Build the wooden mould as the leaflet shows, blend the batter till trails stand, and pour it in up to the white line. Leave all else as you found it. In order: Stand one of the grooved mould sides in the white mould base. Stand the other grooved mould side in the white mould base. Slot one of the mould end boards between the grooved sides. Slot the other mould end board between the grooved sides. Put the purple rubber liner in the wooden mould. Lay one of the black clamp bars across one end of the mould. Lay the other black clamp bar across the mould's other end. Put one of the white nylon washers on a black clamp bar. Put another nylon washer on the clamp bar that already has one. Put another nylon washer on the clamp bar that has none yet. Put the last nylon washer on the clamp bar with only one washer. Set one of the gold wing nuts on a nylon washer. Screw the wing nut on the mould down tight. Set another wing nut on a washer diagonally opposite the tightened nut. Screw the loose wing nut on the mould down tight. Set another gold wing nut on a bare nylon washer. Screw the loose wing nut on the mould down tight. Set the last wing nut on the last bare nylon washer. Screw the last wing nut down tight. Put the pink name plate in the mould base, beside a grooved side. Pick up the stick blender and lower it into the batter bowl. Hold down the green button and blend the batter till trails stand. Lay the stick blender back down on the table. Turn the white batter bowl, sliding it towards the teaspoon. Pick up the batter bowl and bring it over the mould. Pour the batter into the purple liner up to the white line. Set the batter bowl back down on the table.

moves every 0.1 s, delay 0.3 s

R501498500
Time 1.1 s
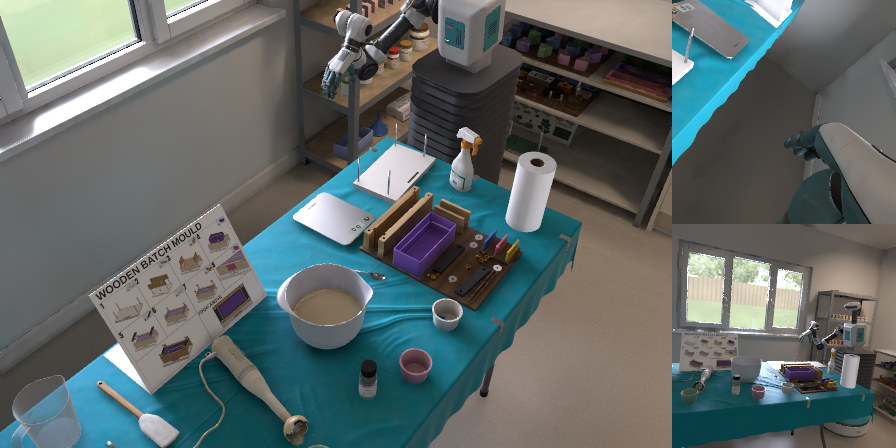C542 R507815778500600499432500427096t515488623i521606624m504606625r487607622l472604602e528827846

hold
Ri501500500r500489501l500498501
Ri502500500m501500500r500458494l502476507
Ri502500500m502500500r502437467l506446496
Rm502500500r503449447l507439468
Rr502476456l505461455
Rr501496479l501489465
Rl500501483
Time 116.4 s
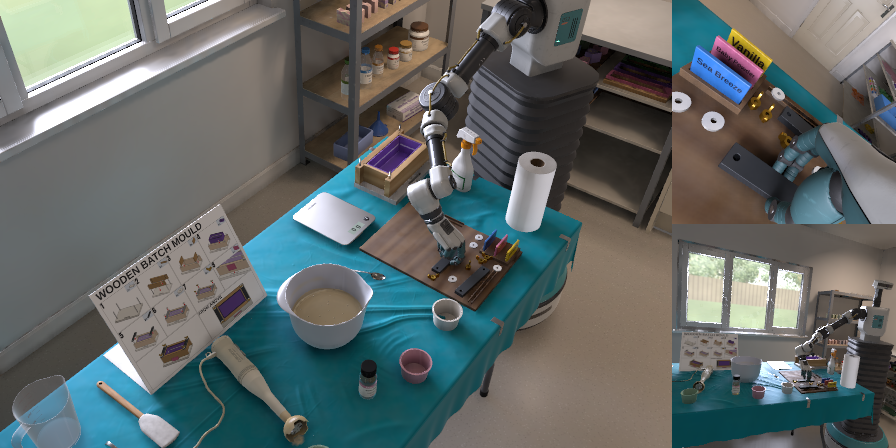C542 R583853604500600500577500436023t515528624i523566625m506566625r491540558l479540553e579773689

R521466501500513500500
R529464502499517500500r500501499l500501499
R534468503499519500500
R536474503499520499500
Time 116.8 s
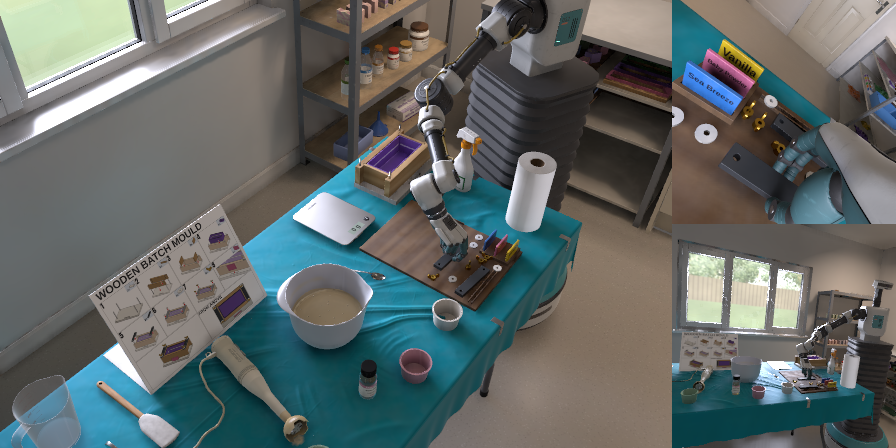C542 R585847604500600500574500433023t515528625i523566625m506566625r490541557l478541552e574769692

R535478504500520499500
R535480506499521499500
R534480508499521499500
R534481510499521499500
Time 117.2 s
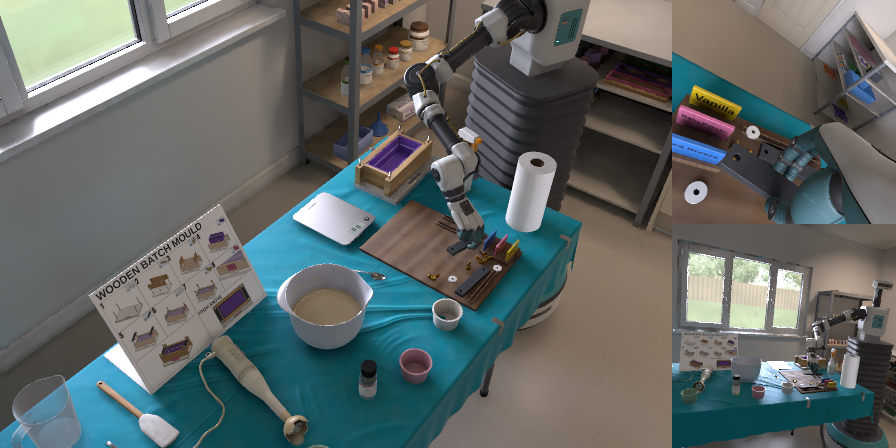C542 R596836604500600499556499417023t515528625i523566625m506566625r490542556l478542551e566762698

R532480510499520500500
R530482510499519500500
R523486508499515500500
R516490506500510500500
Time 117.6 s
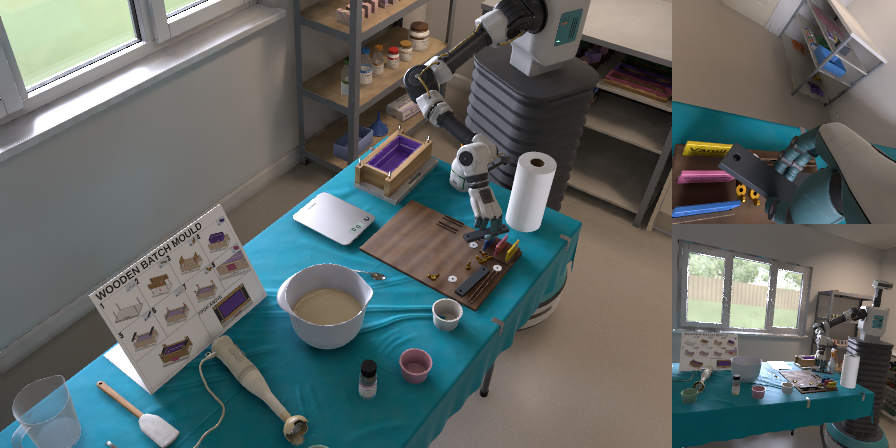C542 R610829607500600498532498405023t515528625i523566625m506566625r490542556l478542551e567767703

R508495503500505500500
hold
R501499501
hold
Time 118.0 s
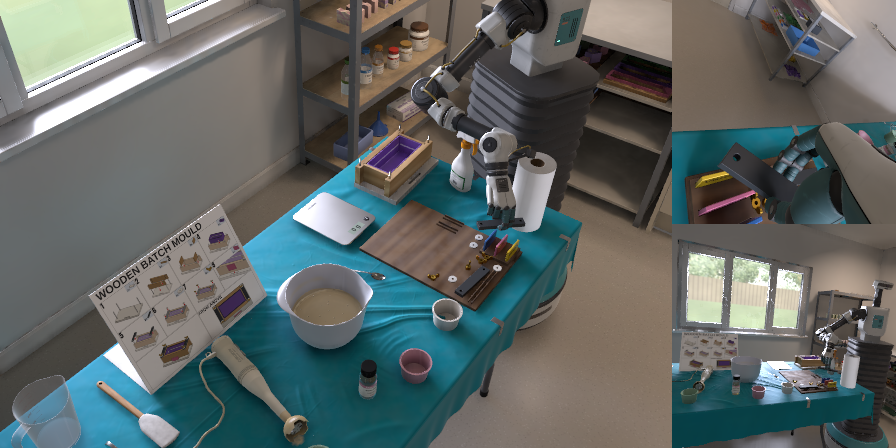C542 R619823610500600497511497401023t515528625i523566625m506566625r490542556l478542551e574778706

hold
Rt500515496r500501499
hold
R502499499
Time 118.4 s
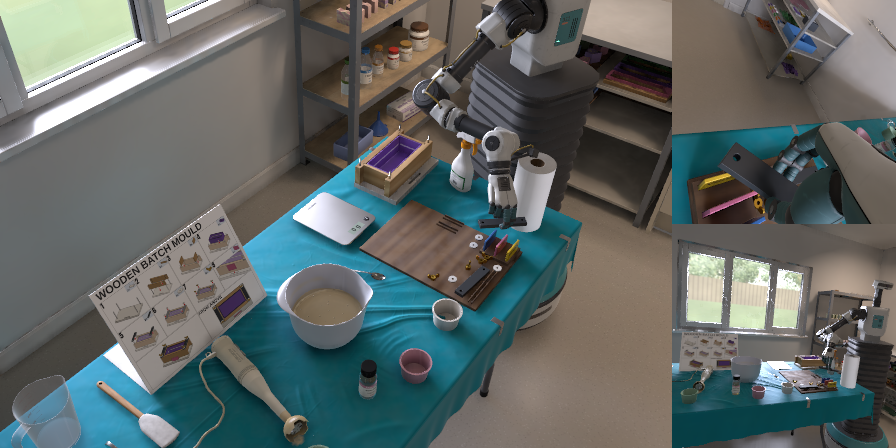C542 R619823611500600497510497401023t515528625i523566625m506566625r490542556l478542551e575779706

hold
hold
hold
hold
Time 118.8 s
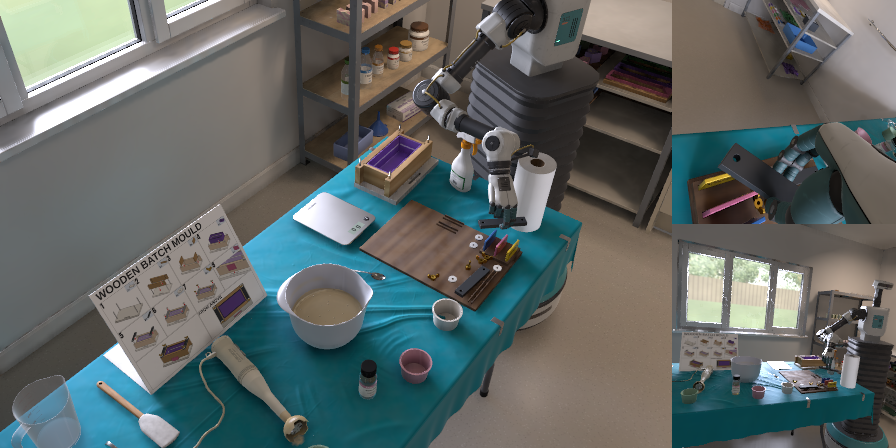C542 R620823610500600497510497401023t515528625i523566625m506566625r490543556l478542551e576780706

B497501495
B491503484
B483505471
B475508458
B468510447
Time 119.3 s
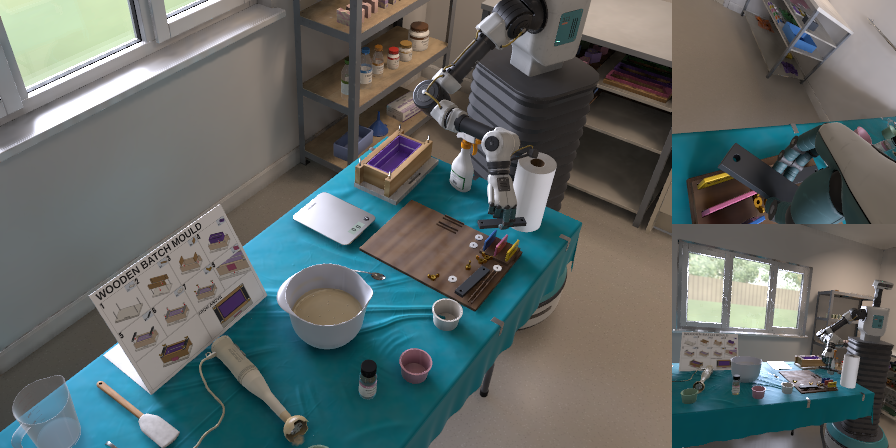C542 R618823611500600497509497400023t515528625i523566625m506566625r490543556l478542551e576780707

B463512438
B460514431
B457516425
B454517420
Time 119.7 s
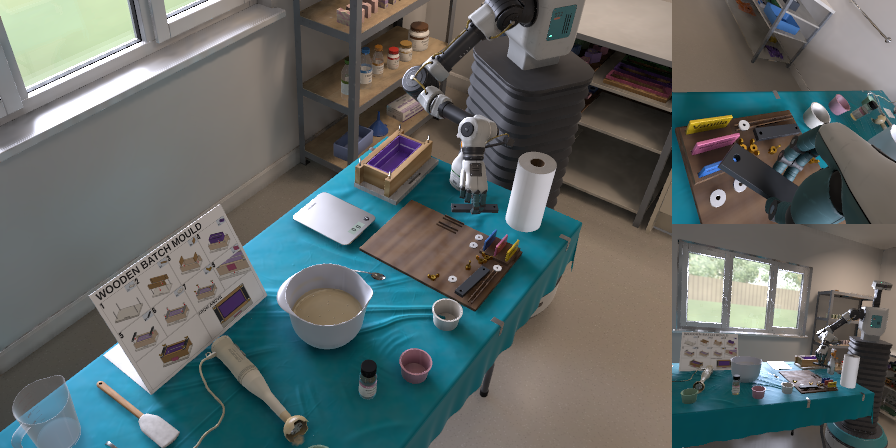C542 R599823631500600497496497400023t515528625i523566625m506566625r490543556l478542551e569779728

B454517420
B455516422
B457515425
B460514430
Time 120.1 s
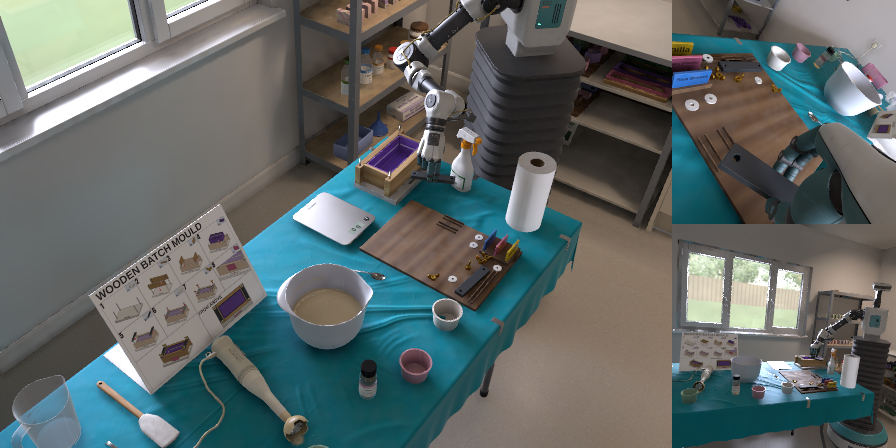C542 R573823669499600497474497403023t515528625i523566625m506566625r490543556l478542551e565780769

Ri500495499 B464513437
B469511446
B475508458
B482505469
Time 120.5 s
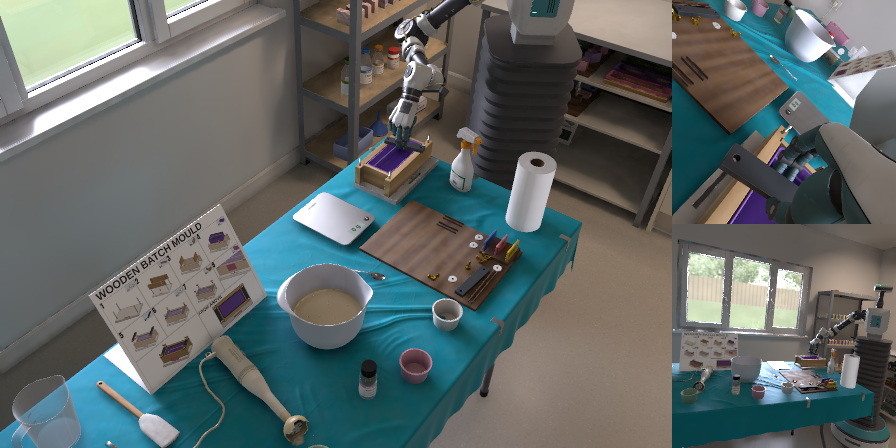C542 R555823712498600497454497411023t515528625i523566625m506566625r490543556l478542551e570780811

B490503482
hold
hold
hold
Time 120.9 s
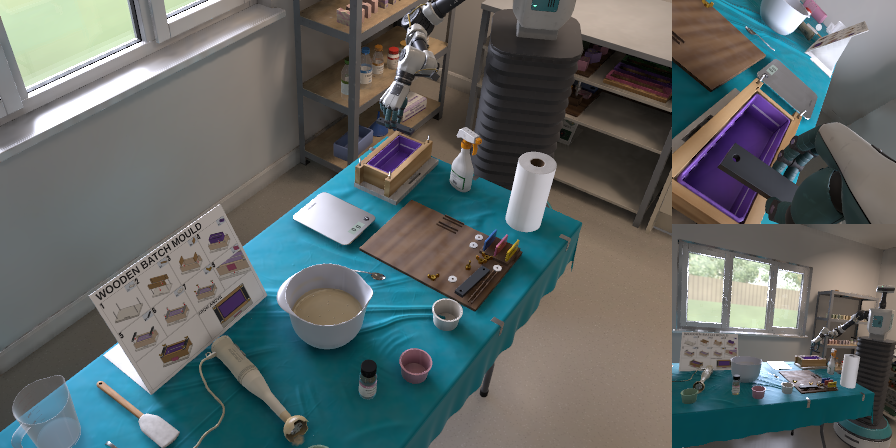C542 R551823735498600497444496417023t515528624i524566625m506566625r490543556l478542551e577780835

hold
hold
hold
hold
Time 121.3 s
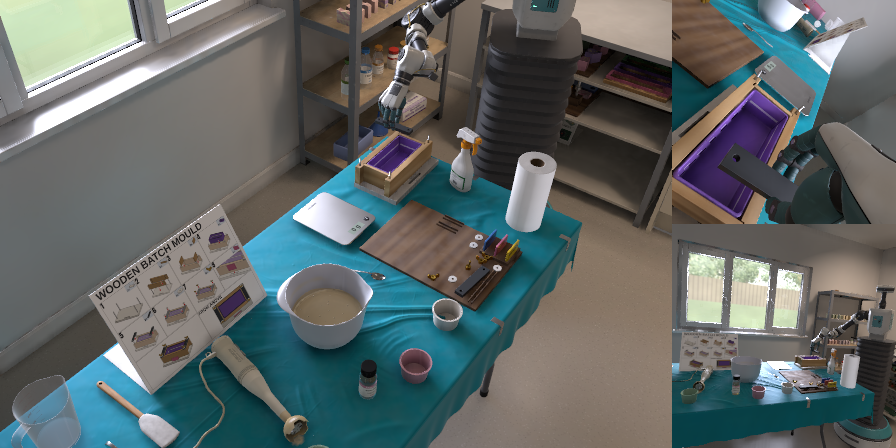C542 R550823735498600497444497417023t515528624i524566625m506566625r490543556l478542551e578780837

hold
hold
R507499500
R515499501
R528500502
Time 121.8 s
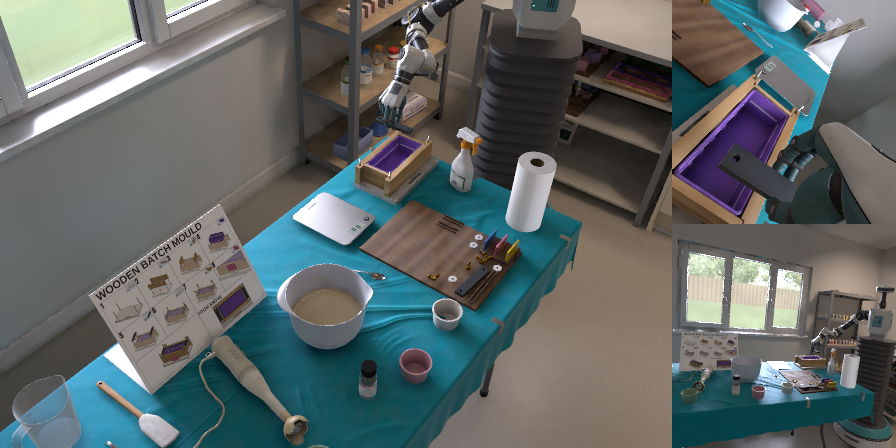C542 R550823736498600497444497417023t515528624i524566625m506566625r490543556l478542551e578780837

R537501502500501500500
R539503502
R534504502
R521504501
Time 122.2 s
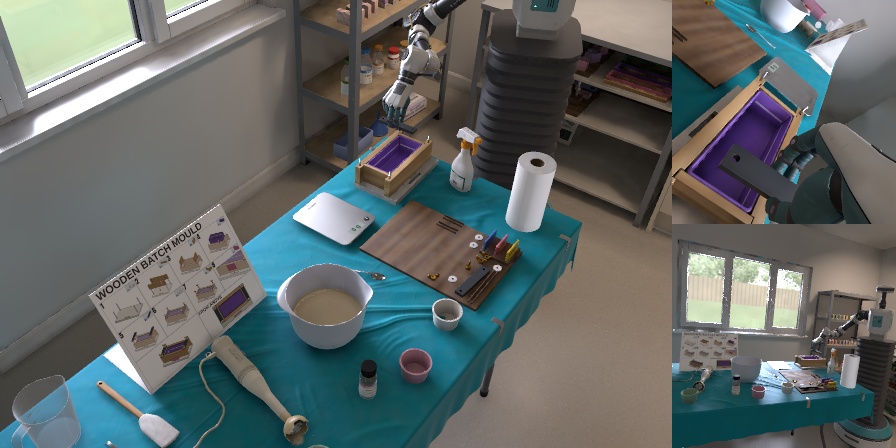C542 R555823736498600497444497417023t515528624i524566625m506566625r490543556l478542551e581783838

R510503500
R503501499
hold
hold
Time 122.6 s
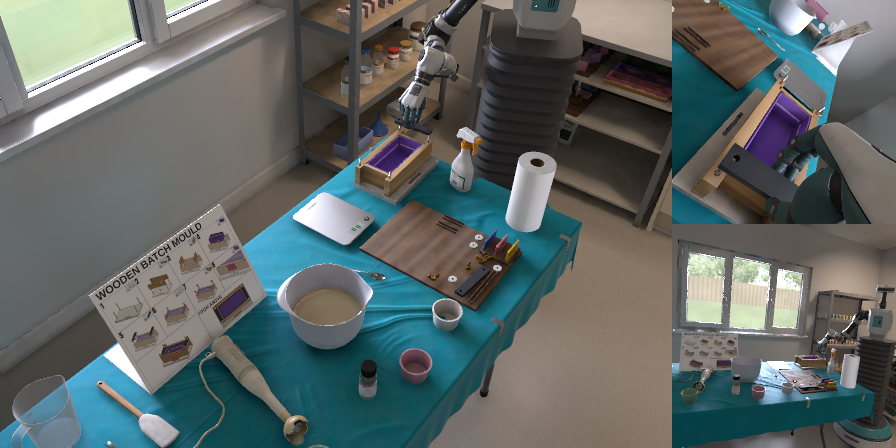C542 R568825737498600497443497418023t515528624i524566625m506566625r490543556l478542551e595794837

hold
R501500500501501500500
R501501500502501499500
R501502500503501498500
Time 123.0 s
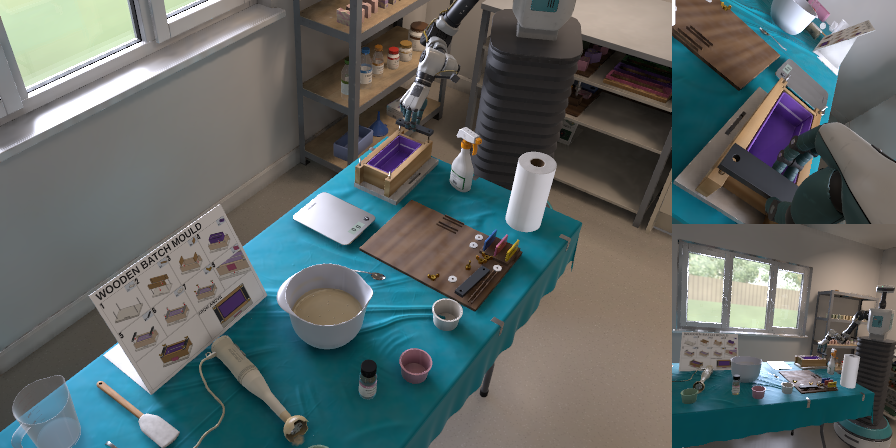C542 R568826737498600497443497418023t515528624i524566625m506566625r490543556l478542551e596795836

R501501500502501498500
R501500500501501499500
hold
hold
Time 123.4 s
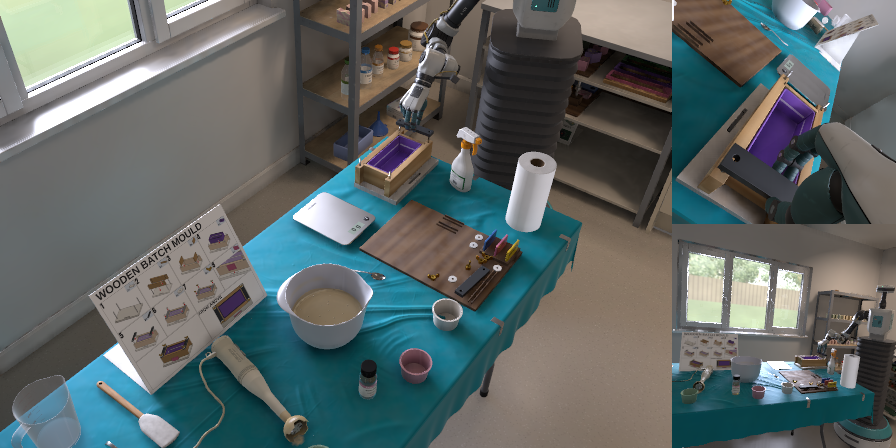C542 R568826737499600500442499418023t515528624i524566625m506566625r490543556l478542551e596795835

hold
R501499499
R501500499
R502501499
R502501500
R501501500t502515496
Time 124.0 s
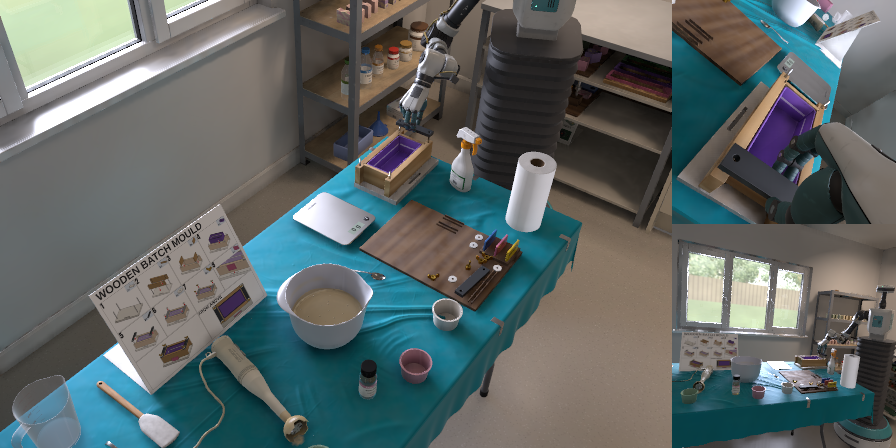C542 R568827738500600500442500419023t515528624i524566625m506566625r490543556l478542551e596795835

hold
R501500499
hold
hold
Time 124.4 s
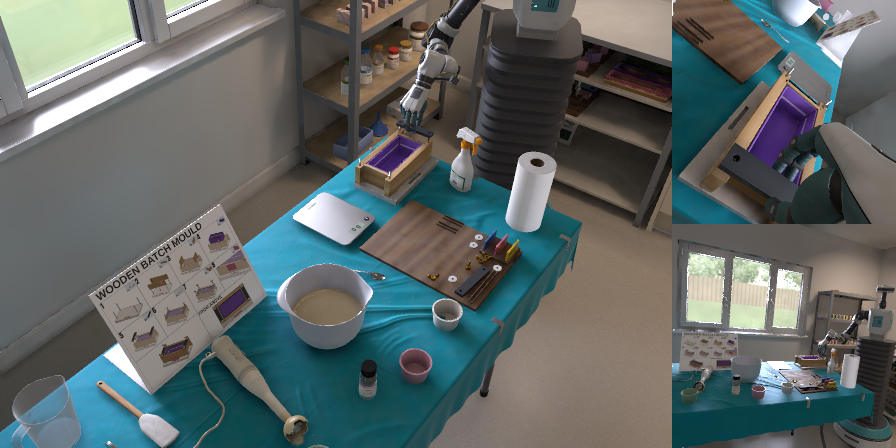C542 R568828738500600500442501419023t515528624i524566625m506566625r490543556l478542551e597796835

hold
R501499499501500501500
R501500499502500501500
R501503498503499501500
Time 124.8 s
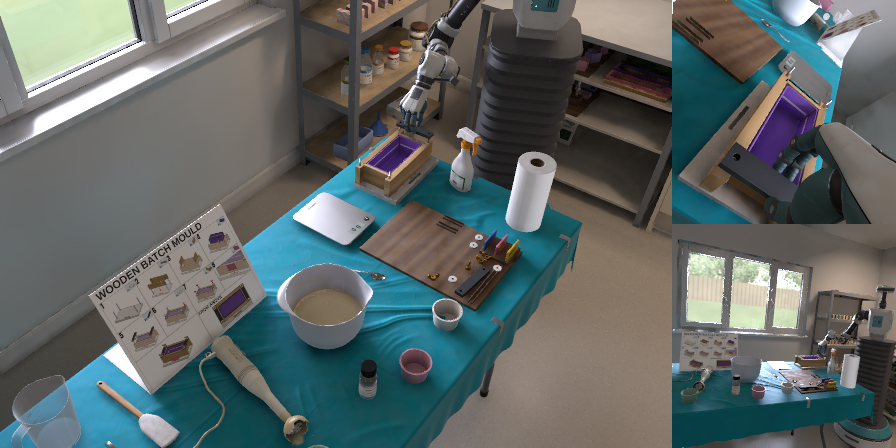C542 R568828738500600500442501419023t516528625i524566625m506566625r490543556l478542551e597796835

R501505498504499501500
R501508498
R501509499501499500500
R500509501498499500500
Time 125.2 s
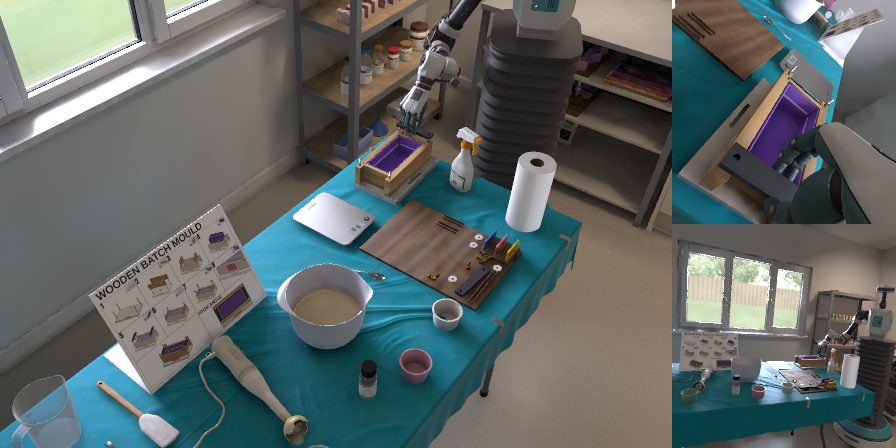C542 R568829737499600503442502418023t516528625i524566625m506566625r490543556l478542551e599797833

R500507502496500499500
R501504502496500499500
R501502501497500500500t500516495
hold
